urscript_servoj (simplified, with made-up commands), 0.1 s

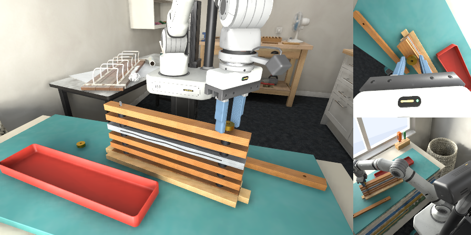R joints -31 48 67 0 66 -24, 640 344 218, 0 0 -100, 82 -58 0, 37. Torso joints 546. Base. Camera 1041 370 429, -84 -30 -45, -34 94 1
servoj([-0.5362, 0.8308, 1.1615, -0.0020, 1.1505, -0.4183])
rq_move(170)
set_torso([0.546])
set_base([0.000, 0.000, 0.0000])

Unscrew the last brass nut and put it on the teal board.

servoj([-0.5360, 0.8314, 1.1612, -0.0020, 1.1503, -0.4115])
rq_move(255)
